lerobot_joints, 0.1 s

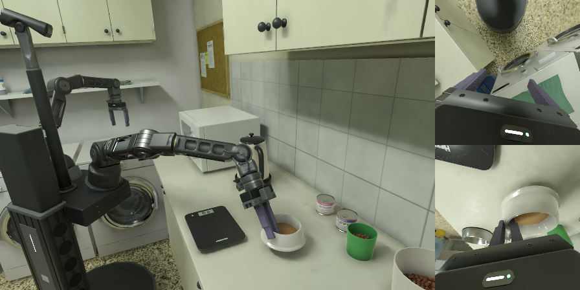R joints -71 -51 -125 42 -77 60 45, -31 -951 75, -35 -48 -80, 91 -39 -17, 15. L joints -30 26 -28 77 -8 80 5, 549 197 215, 0 0 -100, 0 100 0, 110. Torso joints 582. Camera -685 -1096 592, 85 41 -32, 41 -91 -6
{"right_j1.pos": -70.6, "right_j2.pos": -50.6, "right_j3.pos": -125.1, "right_j4.pos": 41.5, "right_j5.pos": -77.1, "right_j6.pos": 59.6, "right_j7.pos": 45.4, "right_grip.pos": 13, "left_j1.pos": -29.6, "left_j2.pos": 26.5, "left_j3.pos": -28.2, "left_j4.pos": 77.5, "left_j5.pos": -7.9, "left_j6.pos": 80.3, "left_j7.pos": 5.2, "left_grip.pos": 100, "t1.pos": 582.2}

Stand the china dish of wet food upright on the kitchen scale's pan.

{"right_j1.pos": -68.5, "right_j2.pos": -49.0, "right_j3.pos": -124.8, "right_j4.pos": 45.4, "right_j5.pos": -76.9, "right_j6.pos": 58.5, "right_j7.pos": 47.3, "right_grip.pos": 7, "left_j1.pos": -29.5, "left_j2.pos": 26.5, "left_j3.pos": -28.2, "left_j4.pos": 77.5, "left_j5.pos": -7.9, "left_j6.pos": 80.3, "left_j7.pos": 5.2, "left_grip.pos": 100, "t1.pos": 582.4}
